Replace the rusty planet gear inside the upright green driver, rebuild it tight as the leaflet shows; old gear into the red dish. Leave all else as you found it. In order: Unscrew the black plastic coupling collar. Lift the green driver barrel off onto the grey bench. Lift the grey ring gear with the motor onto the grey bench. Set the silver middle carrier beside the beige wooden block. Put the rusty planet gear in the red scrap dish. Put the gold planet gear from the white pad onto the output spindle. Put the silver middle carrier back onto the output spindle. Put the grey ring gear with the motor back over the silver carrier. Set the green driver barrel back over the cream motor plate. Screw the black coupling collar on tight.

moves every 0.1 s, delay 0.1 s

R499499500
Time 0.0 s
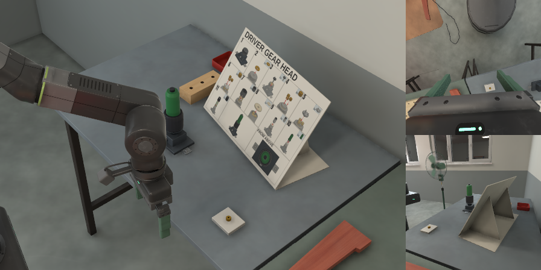C542 R468738456499600500455500589110e387636469

B503502503
B509507511
B519514521
R500500503 B528522531
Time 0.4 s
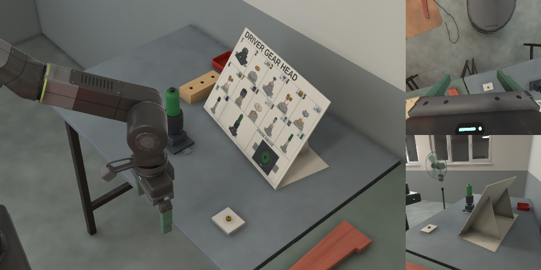C542 R469738461499600500453499588110e388636471

B536529540
B542534548
B547537554
B549540558
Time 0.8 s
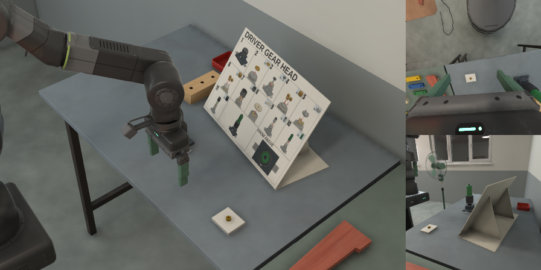C542 R477738503499600500440500580110e395636502

B551542559
B550542559
B548539556
B545536552
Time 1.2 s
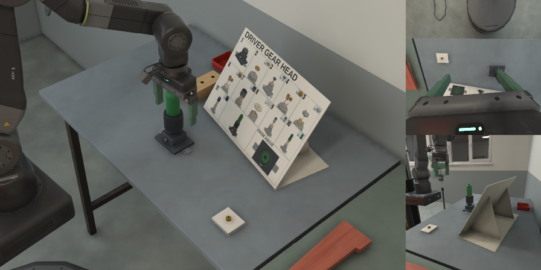C542 R478738546499600500429500570110e398636528

B540531545
B532526537
B524519528
B516512518
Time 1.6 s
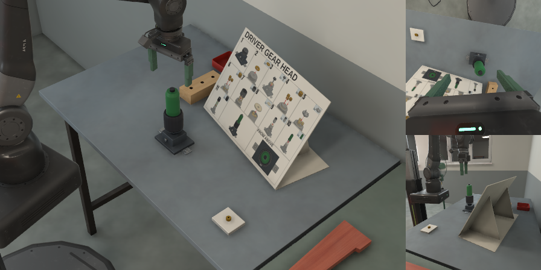C542 R474738582499600499420500560110e397636555

B507505508
hold
hold
hold
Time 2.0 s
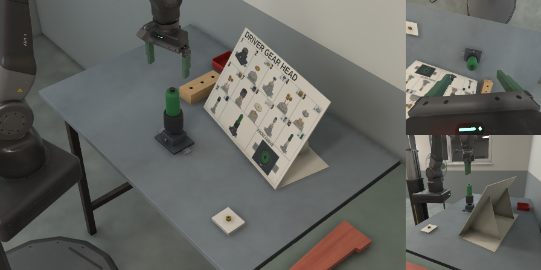C542 R473738587499600500419500558110e396636562

hold
hold
hold
R499501499499507501468
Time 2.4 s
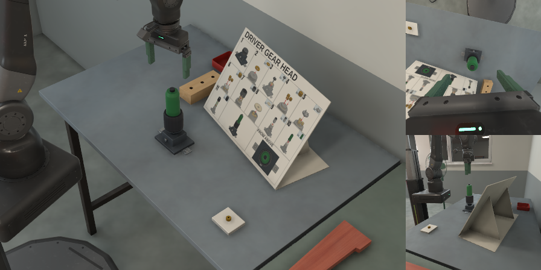C542 R473738587499600500419500558110e396636562

R499503499498515502500
R498505498496525504500
R497507498495533506500
R497509499495537507500
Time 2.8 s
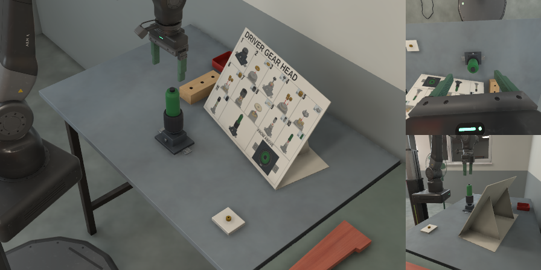C542 R473740587494600496439499579087e398637563

R498508499496539508500
R497508499498539509500
R497508500499539509500
R497508501500539509500
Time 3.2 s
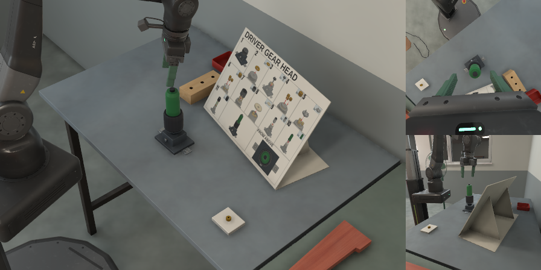C542 R472744587480598499492499600078e405639565

R498508502501539508500
R498507502503539508500
R498507503504539508500
R499507503505539507500
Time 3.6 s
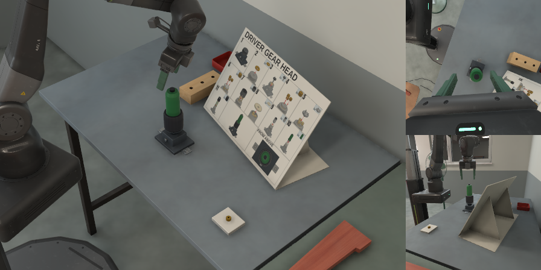C542 R472748588472595516549500587078e411641564

R500507503506538506500
R501507503507538505500
R501507503508539505500
R502507503509539503500
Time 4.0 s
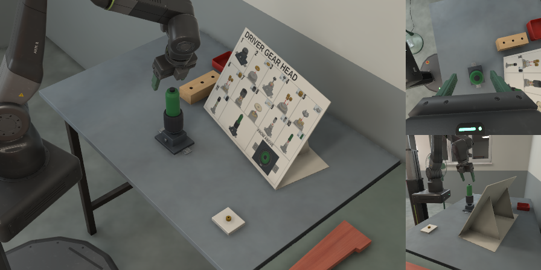C542 R473752589482589542592500539078e410640558

R503507502509539501500
R504507502509539500500
R505506501509538500500
R504506500508535499500
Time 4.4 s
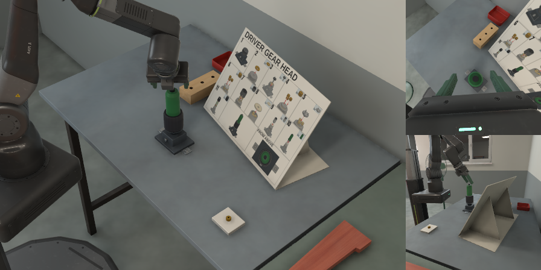C542 R475755590511582557598500481078e405638554

R504507499506530498500
R502516499504519498500
R500527500501508499500
R500540500
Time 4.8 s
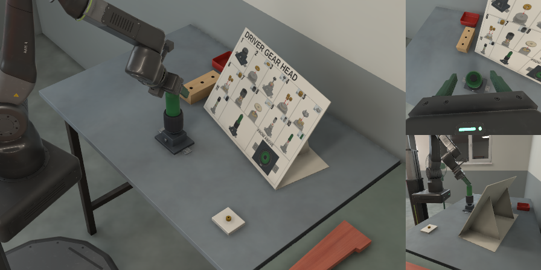C542 R476760590529578556588500453078e403637554

R499547500
R499541500
R499529500
R499518499
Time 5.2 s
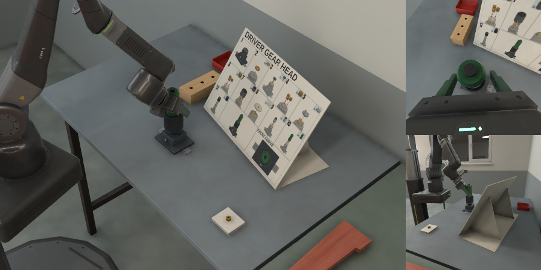C542 R476779590530578555588500452078e422646557

R499512500
R499506500
R498502500
hold
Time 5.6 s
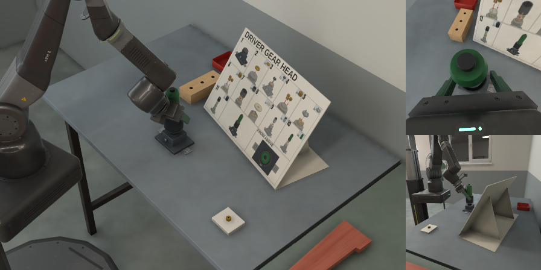C542 R476783590530578555588500453078e426648557

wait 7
R498499500
hold
hold
hold
R499497500
R499495500500500499470
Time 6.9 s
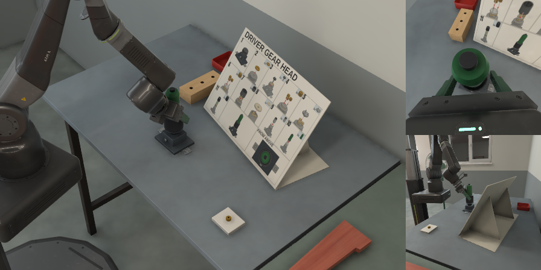C542 R476783590530578555588500453078e426648557

hold
hold
hold
hold
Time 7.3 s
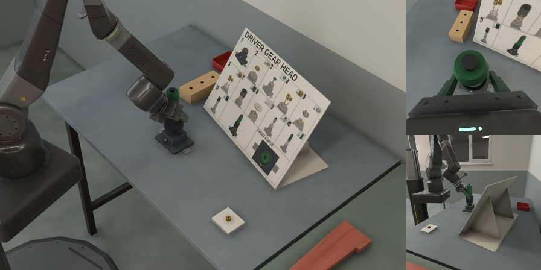C542 R476782590530578555588499452059e425647556

hold
R498499500500499500500
R498499500500494500500
R498499501500488500500
R497499501500477500500
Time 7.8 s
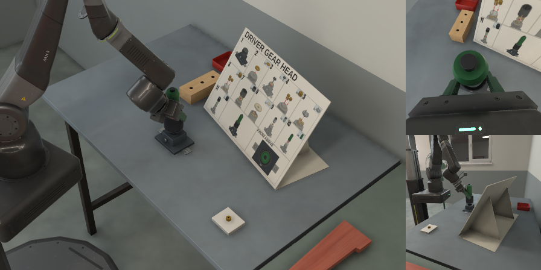C542 R476782590529578556589499455058e425648556

R497499501500468500500
R496499501500464500500
R496499501500463500500
R496499501501463500500
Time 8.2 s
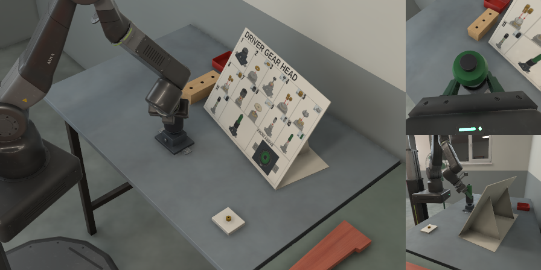C542 R475782590503578563600500495058e431651556

R496499501501463500500
R496499501501463500500
R496499500501463500500
R496499500501463500500
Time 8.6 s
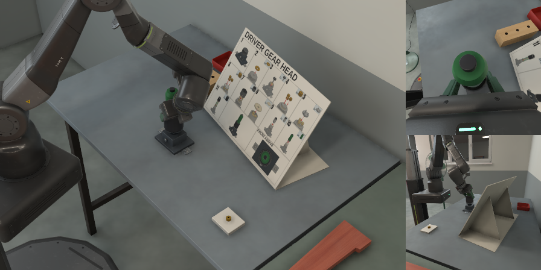C542 R474782590466578553584500554058e440660561

R496499500500463500500
R496499499500463500500
R496499499500462500500
R497499499500462500500
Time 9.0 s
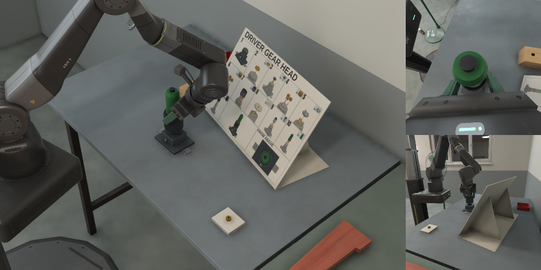C542 R474782589446578531549500587058e444665568

R497499499500463500500
R497499498500463500500
R498499498500463500500
R498499498500463500500
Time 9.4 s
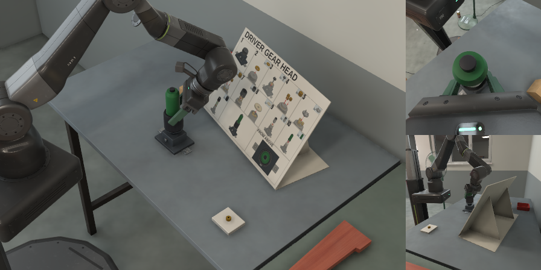C542 R473782588438578493488500599058e444670581

R498499498500463500500
R499499498500462500500
R499499498500462500500
R499499498499463500500
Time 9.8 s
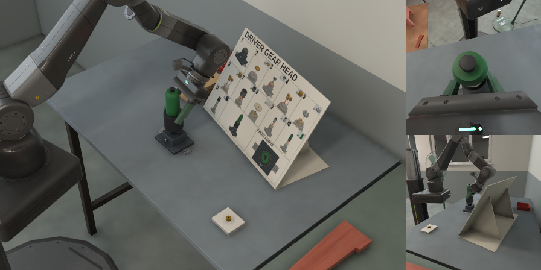C542 R474781587451578461437500578058e439670591

R500499499499463500500
R500499499500463500500
R500499499500463499500
R500499499500463499500
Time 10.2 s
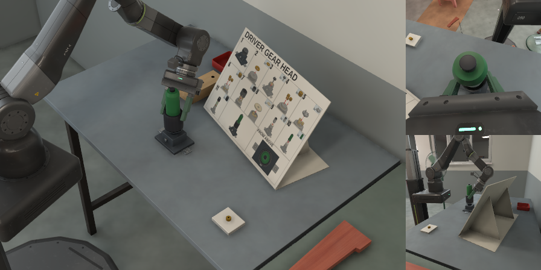C542 R475781587479578441406500534058e430666596

R500499500500463499500
R501499500500463499500
R501499500500463499500
R501499500500463499500
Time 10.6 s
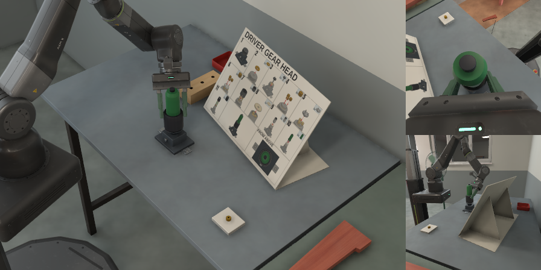C542 R476781586513578439402500479058e421659597

R501499501500463499500
R501499501500463500500
R501499502500464500500
R500499502500465500500
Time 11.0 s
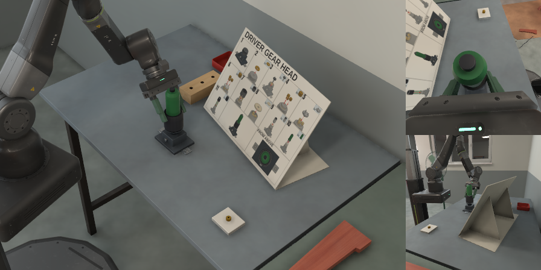C542 R477781587544577454428500430058e418654591

R500499502501467501500
R499499502501474501500
R498500501500483501500
R498500501500491501500
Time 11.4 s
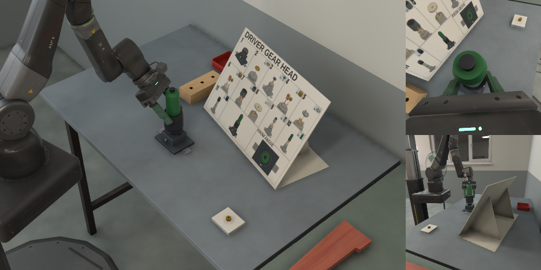C542 R477781588559577477464500407058e420650580

hold
hold
R499499500500500500500
hold
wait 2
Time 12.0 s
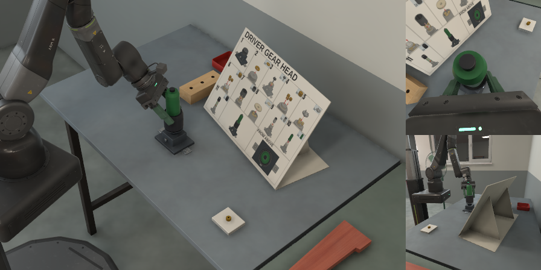C542 R477781588561577480469500405058e420650579

R499499500
hold
hold
hold
hold
R499499500500500500514
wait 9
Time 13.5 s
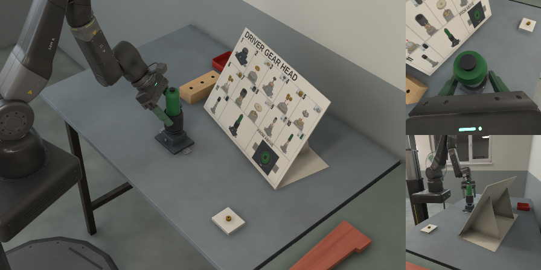C542 R477781588561577480469500405072e420650579

R499500499500503500500
R498500499500509501500
R498500499500517500500
R499499499500526500500
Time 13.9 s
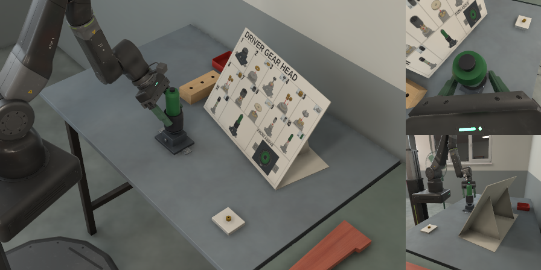C542 R477781587558578475460500408072e419650581

R499499498500533500500
R498499498500540500500
R496500498500545500500
R495500498499548500500
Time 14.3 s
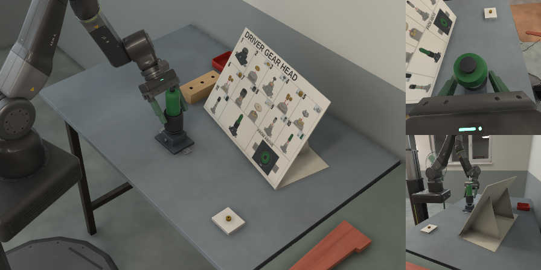C542 R477781587538578450420501441072e417654592

R495500498499550501500
R496500499500550501500
R496499499500550500500
R496499499500550500500
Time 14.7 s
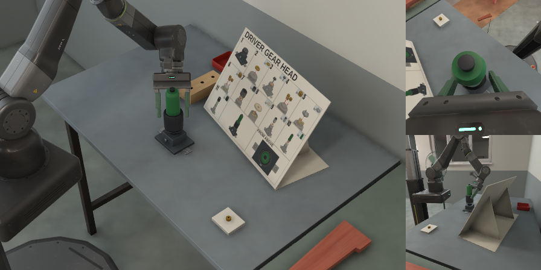C542 R475781587494578438400500509072e425663597

R497499500500550501500
R497499501500550501500
R497500501500550500500
R497499501500550500500
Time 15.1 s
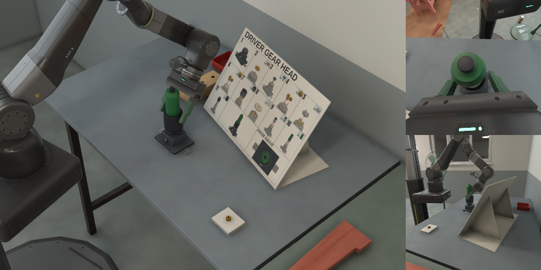C542 R473781587450578463441500580072e440670589

R498499502500549501500
R499499503500549500500
R499499503500549500500
R499499502501550500500
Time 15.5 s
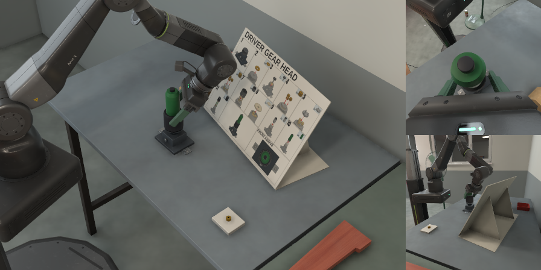C542 R473781589438578506510500599072e445669576

R500499502501550500500
R500499502501549500500
R501499502500549500500
R501499501500549499500
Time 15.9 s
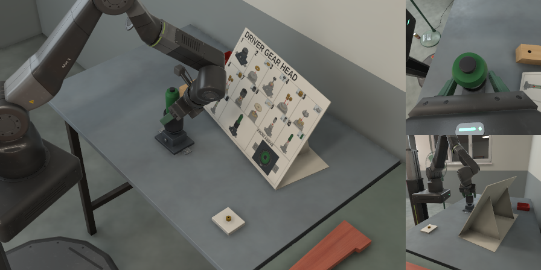C542 R474782590454577543568500573072e443663566

R501499501500549499500
R502498500500549500500
R502499500500548500500
R502499499500545499500
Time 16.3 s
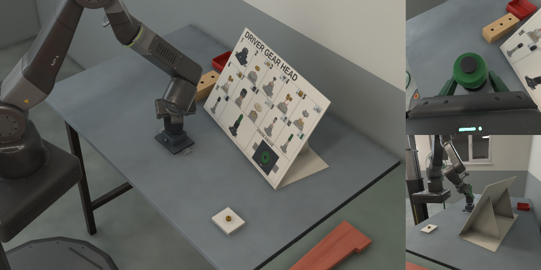C542 R475781590495578563600500507072e434654557

R501499498500540499500
R500499498500529500500
R500499499500518500500
R500500500500508500500
